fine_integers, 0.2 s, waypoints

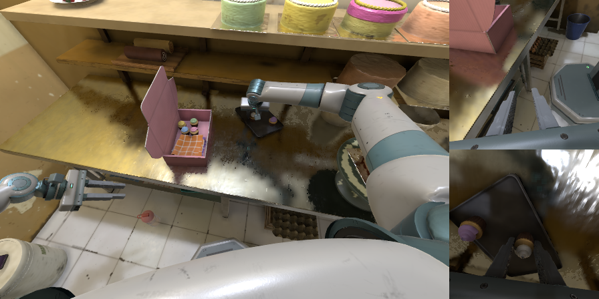R 752 -301 33, 37 -20 -91, 34 94 -6, 41. L 445 335 38, 10 -70 -70, -99 -14 0, 33. Base. Head -12 54. Camera 127 -13 662, 57 -12 -81, -20 -98 0
75173,-30149,3277,4480,26836,-1874,4099,44527,33529,3797,18951,-16470,7899,3334,0,0,0,-2009,9482

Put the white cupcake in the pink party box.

74939,-29953,3586,4480,26831,-1867,4052,44531,33540,3789,18949,-16467,7902,3333,-1,-4,-1,-2003,9482
